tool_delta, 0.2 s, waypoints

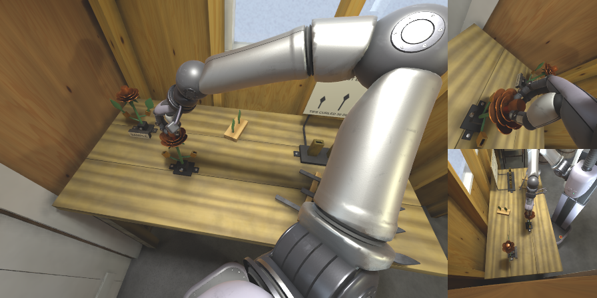R -145 381 352, 1 100 -1, -87 1 49, 16, tips 11 25 104, 20 53 105, 5 54 105, -8 35 48. Base. Head -31 53. Camera 1443, 0 80 61, 100 0 0

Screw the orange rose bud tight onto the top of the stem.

R500501499500501571485t505528488i498487496m500487494r499501499 B500500500
